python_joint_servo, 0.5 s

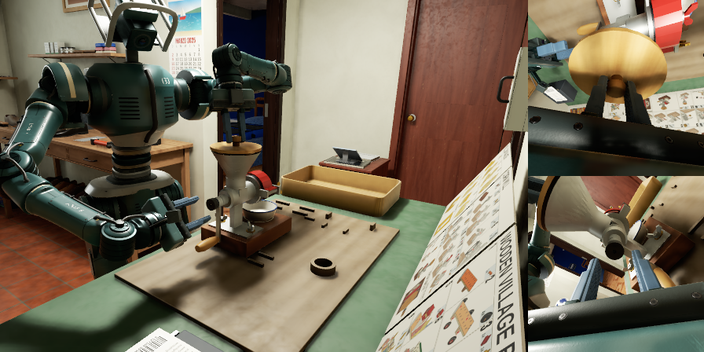R joints 54 34 -70 60 -21 76 -61, 504 -76 147, -18 98 0, 69 12 -71, 44. L joints 103 29 -85 105 -93 87 -124, 476 57 302, 32 -11 -94, 34 94 0, 25. Torso joints 470. Base. Camera 1163 -509 450, -69 67 -27, 69 72 3
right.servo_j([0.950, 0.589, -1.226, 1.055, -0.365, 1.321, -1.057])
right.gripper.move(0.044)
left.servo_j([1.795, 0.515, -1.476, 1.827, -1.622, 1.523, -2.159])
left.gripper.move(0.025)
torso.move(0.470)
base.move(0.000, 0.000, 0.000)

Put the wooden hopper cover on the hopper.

left.servo_j([1.787, 0.517, -1.481, 1.832, -1.631, 1.516, -2.157])
left.gripper.move(0.046)
